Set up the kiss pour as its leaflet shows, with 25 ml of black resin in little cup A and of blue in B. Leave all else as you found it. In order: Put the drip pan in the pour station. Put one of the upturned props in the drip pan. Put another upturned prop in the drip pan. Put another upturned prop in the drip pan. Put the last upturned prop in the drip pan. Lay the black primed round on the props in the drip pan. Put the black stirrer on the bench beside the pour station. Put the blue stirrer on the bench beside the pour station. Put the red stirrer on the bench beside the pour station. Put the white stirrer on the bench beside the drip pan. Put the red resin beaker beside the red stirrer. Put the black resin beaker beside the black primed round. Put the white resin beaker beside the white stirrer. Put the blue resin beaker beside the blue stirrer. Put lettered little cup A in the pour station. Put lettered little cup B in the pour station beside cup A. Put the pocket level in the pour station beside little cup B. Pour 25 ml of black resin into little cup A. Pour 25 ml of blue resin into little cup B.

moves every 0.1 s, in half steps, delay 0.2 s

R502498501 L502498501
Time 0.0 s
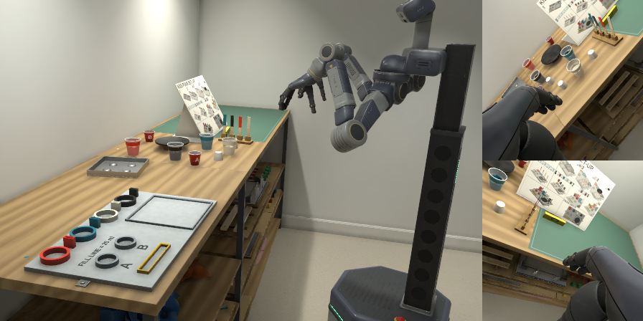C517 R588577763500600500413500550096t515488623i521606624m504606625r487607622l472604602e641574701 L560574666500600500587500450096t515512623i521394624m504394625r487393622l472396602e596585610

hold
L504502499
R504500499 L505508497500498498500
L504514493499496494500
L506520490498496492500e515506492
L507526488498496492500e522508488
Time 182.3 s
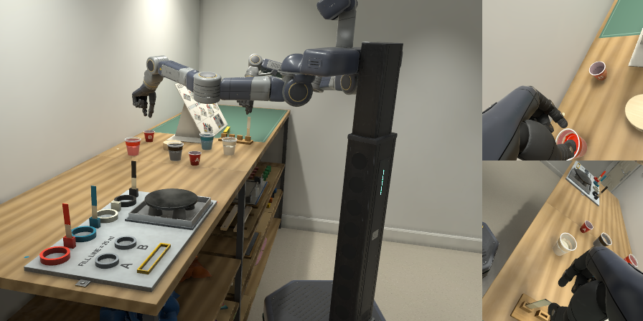C517 R517596764500600500467500406015t515526624i515567625m506544574r490540566l479539560e596562782 L409592705501600500570500428010t515471624i515436626m507456574r490460566l478461560e478552627

L469498491500490502500
L495500497500498502500
hold
hold
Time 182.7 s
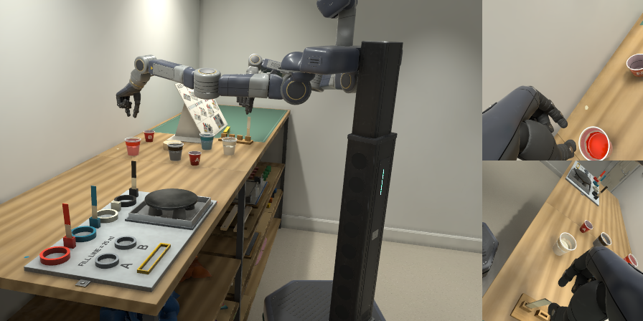C517 R517596764500600500467500406015t515526624i515567625m506544574r490540566l479539560e597561782 L397592702501600501580500440010t515471624i515436626m507456574r490460566l478461560e478550636

hold
hold
L504498501
L505498503
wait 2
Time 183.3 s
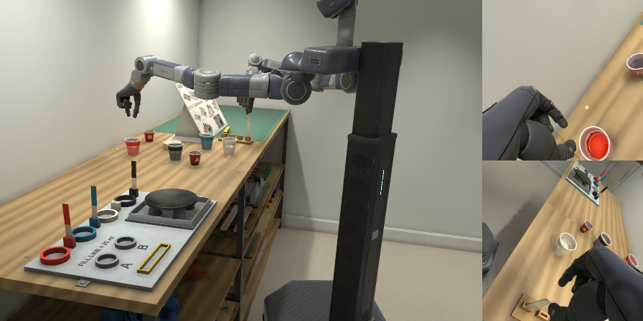C517 R517596764500600500467500406015t515526624i515567625m506544574r490540566l479539560e597561782 L397592702500600500580500440010t515471624i515436626m507456574r490460566l478461560e478550637

hold
R504518501t500505500i500495500
R506538500
R504544501t500505500i500495500
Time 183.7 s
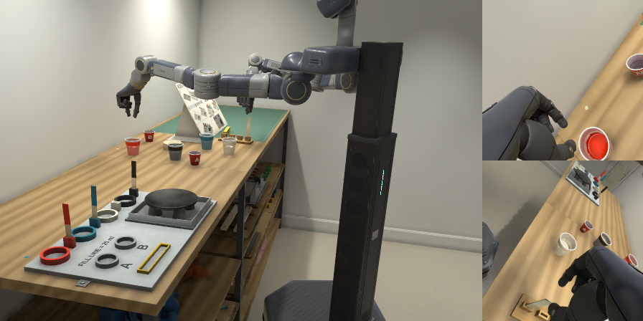C517 R517597764500600500467500406014t515527624i515567625m506544574r490540566l479539560e597562782 L397592702500600500580500440010t515471624i515436626m507456574r490460566l478461560e478550637

R502538500t500504500i501495500
R504522499t500504500i501495500
R504506499t500504500i501495500
Rt500504500i500495500
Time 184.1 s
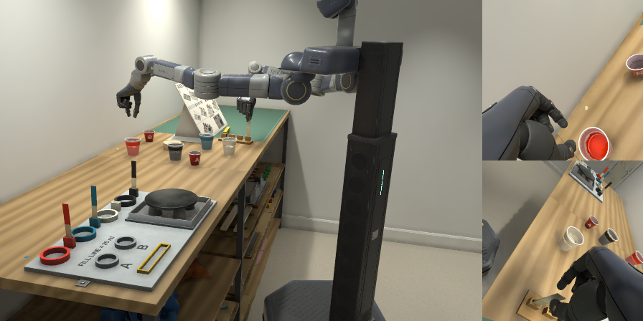C517 R518605764500600500467500406006t515532624i516561626m506544574r490540566l479539560e597566782 L397592702500600500580500440010t515471624i515436626m507456574r490460566l478461560e478550637

Rt500504500i500495500
Rt499505500i500495500
Rt500505500i501495500
Rt500505500
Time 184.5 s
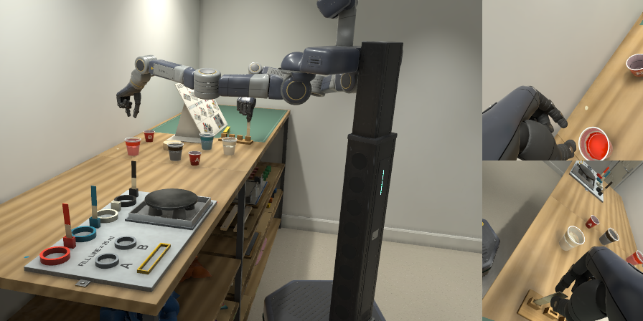C517 R518605765500600500467500406000t516537624i516555626m506544574r490540566l479539560e598566781 L397592702500600500580500440010t515471624i515436626m507456574r490460566l478461560e478550637

Rt500501499i500497499
Rt500504498i500494498m500500499r500500499l500500498
Rm500500497r500500497
Rt501506498i501494498l500500497
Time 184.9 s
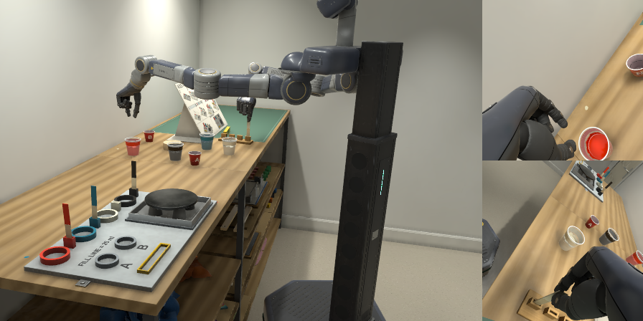C517 R518605765500600500467500406000t515538624i516552626m506544574r490540566l479539560e598566781 L397592702500600500580500440010t515471624i515436626m507456574r490460566l478461560e478550637

Rm500500497r500500497
hold
Rm500500497r500501498l500501498 Lt499505501i500494501m499500504
Lt499517503i501482502m498495523
Lt500529502i503471501m497472544
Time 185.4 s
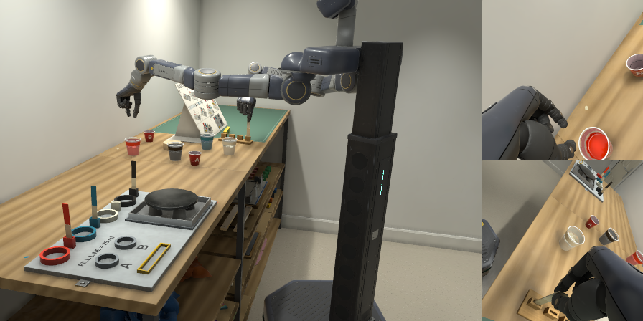C517 R518605765500600500467500406000t515539624i517552626m506544570r490540562l479539557e598566781 L397592702500600500580500440010t515471624i515436626m507456574r490460566l478461560e478550637

Lt501533499i506471499m500448545
Lt501527496i503476496m503448528
Li505486497m501462509
Lm501481500
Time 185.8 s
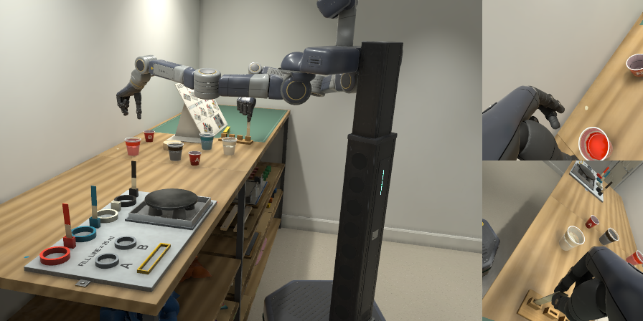C517 R518605765500600500467500406000t515539624i517552626m506544568r490541561l478540555e598566781 L397592702500600500580500440083t515505625i520402626m505412625r490460566l478461560e478550637

hold
hold
R504484499 L504516499500492500500t500491502i500508501m500505500
R504466499 L504536499500484500500
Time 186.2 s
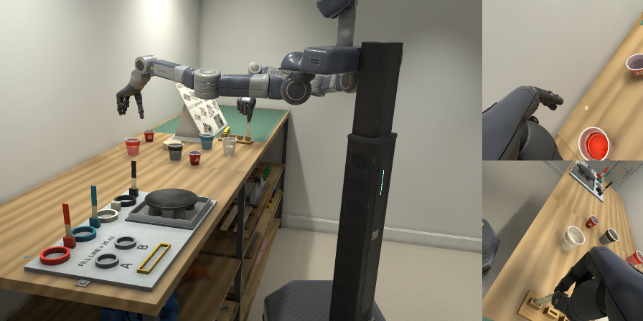C517 R518605765500600500467500406000t515539624i517552626m506544568r490541561l478540555e598566781 L397592702500600500580500440096t515512623i523394624m506394625r490460566l478461560e478550637

R504446499500504502500e500468506 L504546499500478502500m500506500
R504430499500508502500 L503548497500476502500i501503500m500505500
R510418506498518500500 L504546499500480500500t500497500m500502500
R517414510498526500500 L504540501500486500500t500492501i500504501m500503501r500500498l501500498
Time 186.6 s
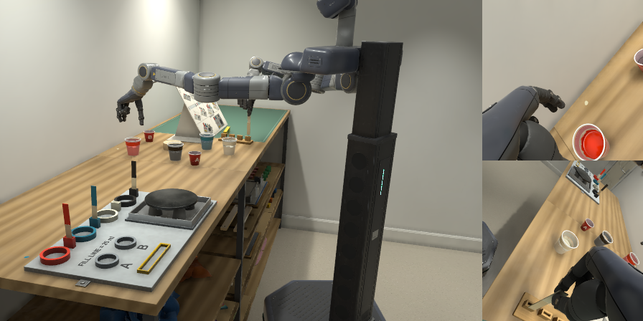C517 R518594764499600500464500407000t515539624i517552626m506544568r490541561l478540555e598561783 L397601702500600500588500452086t515503625i523403625m506401625r490460566l478461560e478554635

R522422513497530503500e534468514 L504524501t500499500i500501500m500502500r500499500l501500500
R524434515497532503500 Lt500502500i500499500r500500501
R527444516496532501500 Lr500500501l500500501
R527452516497532503500
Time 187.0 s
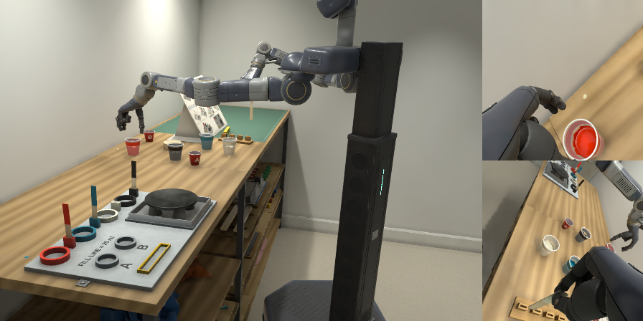C517 R521579767498600498447498415000t515539624i517552626m506544568r490541561l478540555e603555785 L397607702500600500591500458080t515499625i524406626m506403625r490460565l479461559e478556636

R529462517497532503500
R530472519497530503500
R522484513498518500500
hold
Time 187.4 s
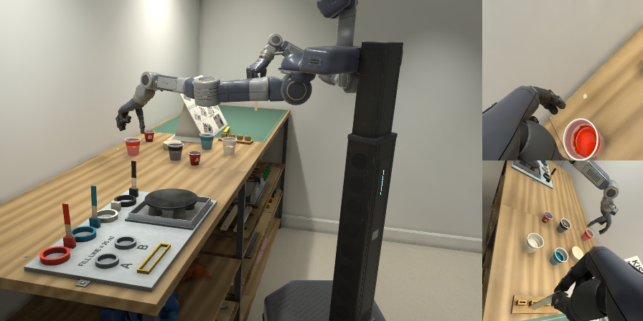C517 R527569771495600497426494433000t515539624i517552626m506544568r490541561l478540555e616552788 L397607702500600500591500458084t515503625i524404626m506404625r490460566l479461560e478556636

hold
hold
hold
hold
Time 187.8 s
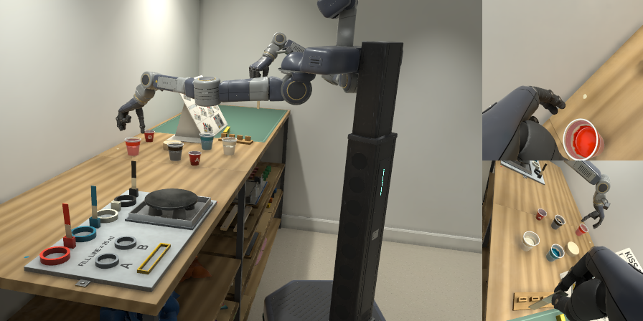C517 R528568772496600496425494434000t515539624i517552626m506544568r490541561l478540555e617552788 L397607702500600500591500458084t515503625i524404626m506404625r490460566l479461560e478556636

L503498497
hold
L503498497
hold
hold
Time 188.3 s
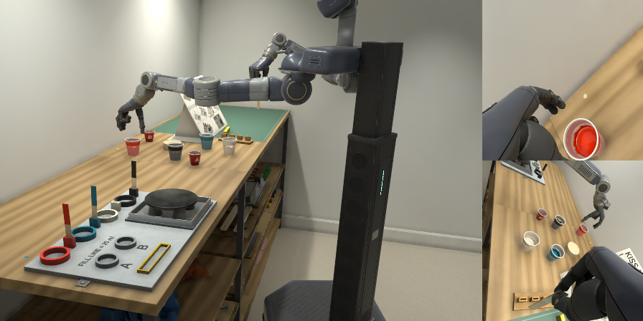C517 R528568772496600496425494434000t515539624i517552626m506544568r490541561l478540555e617552788 L397607702500600500591500458084t515503625i524404626m506404625r490460566l479461560e478556635

L502514501498500500500t500498500i500503500m500504500
L502532501t500497500i500504500m500505500
R502500500 L504538501i500504500m500505500
L502536500t500497499i500504499m500505500
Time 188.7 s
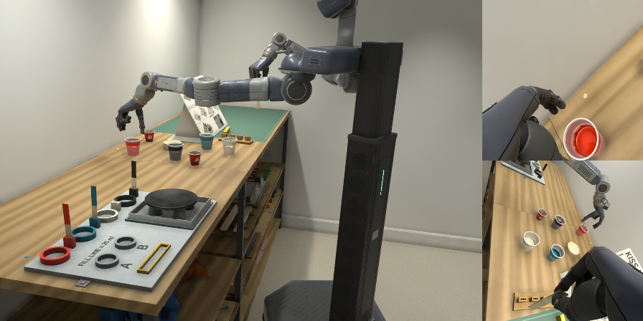C517 R528568772496600496425494434000t515539624i517552626m506544568r490541561l478540555e617552788 L397608702500600500591500458083t515502625i524404626m506404625r490460566l479461560e478557636

L502534500i500504500m500505500e501512512
L504528499t500497500i500505500m500505500
L504516499t500495500i500506500m500505500
Lt500494500m500505500
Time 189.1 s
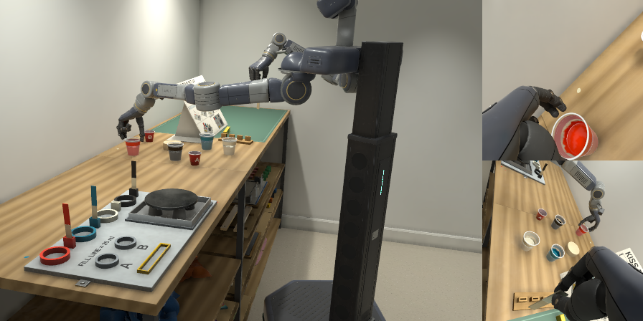C517 R528569772496600496425494434000t515539624i517552626m506544568r490541561l478540555e617552788 L397617702500600499591500458073t515498624i524410625m506411625r490460566l479461560e478561637

Li500505500m500505500
Lt500495500i500506500m500505500
Lt500495500m500505500
Lt500495500i500505500m500505500
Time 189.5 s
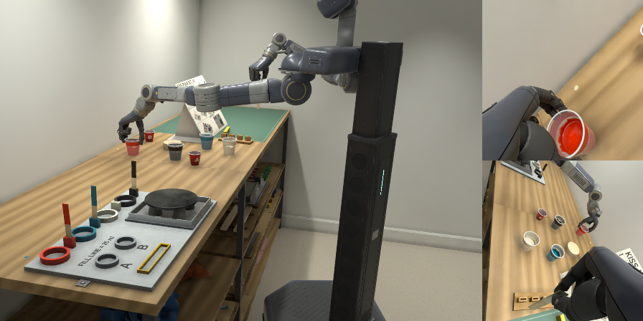C517 R528569772496600496425494434000t515539624i517552626m506544568r490541561l478540555e617552788 L397619702500600499591500458060t515492624i524417625m506418625r490460566l479461560e479562637

Lt499500500i500501500m500505500
Lt500496500i500502500m500501500
L504494499t500491500i500503500m500502499r500500498l500500498
L506474499t501486499i499505500m500503499r500500497l501500497
L508450498500502500500t501488499m500505498
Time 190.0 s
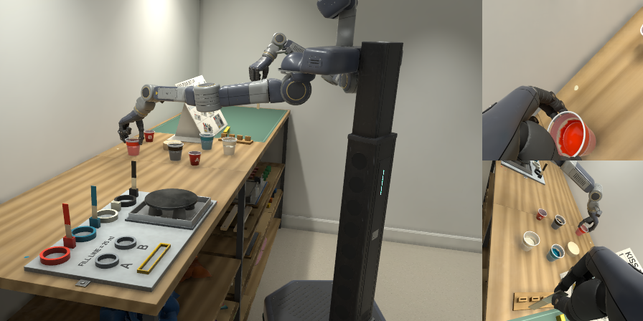C517 R528569772496600496425494434000t515539624i517552626m506544568r490541561l478540555e617552788 L397619702500600499591500458055t515491624i524421625m506422626r490460566l479461560e479562637

L520426499500504500500t501488499i499508499m500507499r500500497l501499497
L539412501500506500500r500500497
L556412501500508500500t500489499l500500498e500454459
Re500496500 L568420501500510500500r500500497l500500498
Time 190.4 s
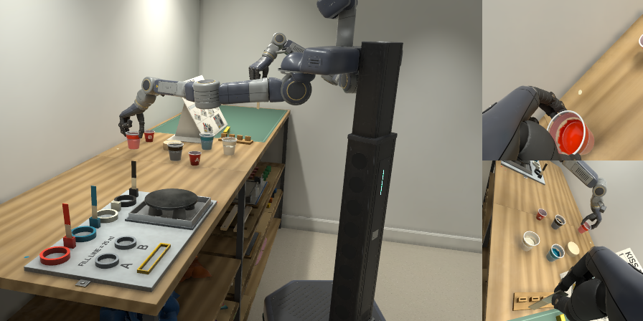C517 R528569772496600496425494434000t515539624i517552626m506544568r490541561l478540555e617552788 L399610702500600499590500456051t515488624i523421626m506421625r490460563l479461557e478557634

L579430501500510498500
L585438501501510498500r500499497l500499498
L589446502501510498500
L594452503502510500500
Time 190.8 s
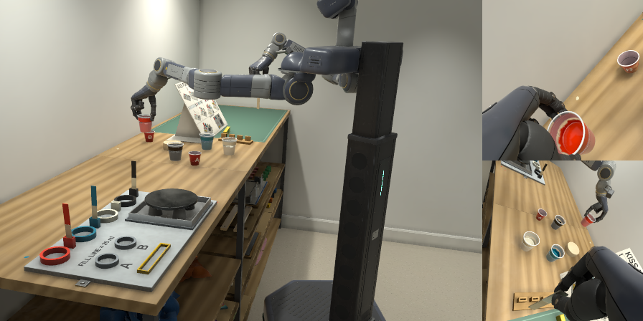C517 R528568772496600496425494434000t515539624i517552626m506544568r490541561l478540555e617552788 L413592702499600499587500450050t515488624i523422625m506422625r490460559l479460554e479548623

L598460504500510500500r500499498l500499498e510474473
L597468502500508498500e512474472
L585478503500506498500e509482479
L566488502500506498500r499499499e504490493
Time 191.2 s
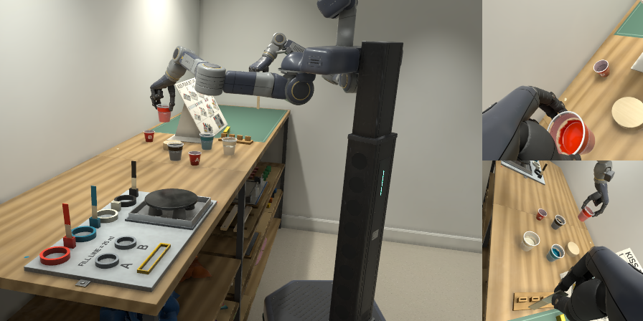C517 R528569772496600496425494434000t515539624i517552626m506544568r490541561l478540555e617552788 L435582703499600500582501443050t515488624i523422625m506423625r490459557l478459552e482541613

L537494501
L513498501
hold
hold
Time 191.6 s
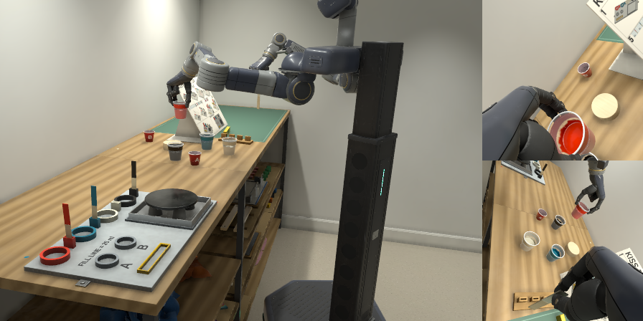C517 R528569772496600496425494434000t515539624i517552626m506544568r490541561l478540555e617552788 L446579703500600500581500441050t515488624i523422625m506423625r490458556l478459551e483539611

hold
hold
Le497512503
Le493532506
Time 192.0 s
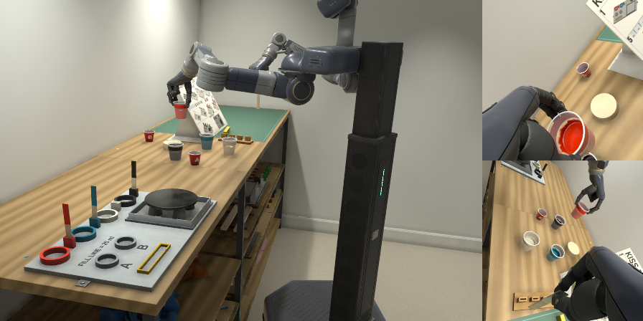C517 R528569772496600496425494434000t515539624i517552626m506544568r490541561l478540555e617552788 L446579704500600500581500441050t515488624i523422625m506423625r490458556l478459551e483540611

L504498499e492544508
Le494530510
L502498500
hold
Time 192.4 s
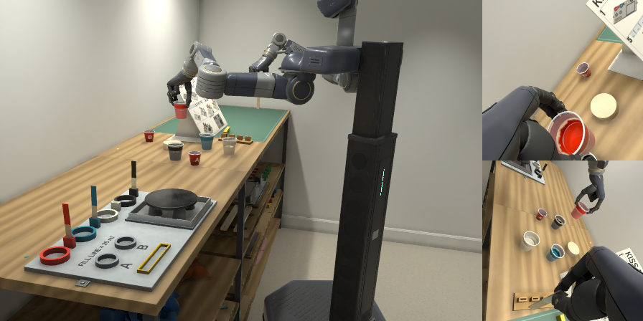C517 R528569772496600496425494434000t515539624i517552626m506544568r490541561l478540555e617552788 L446579703500600500581500441050t515488624i523422625m506423625r490458556l478459551e482545612

hold
hold
hold
B497506507
B491519520
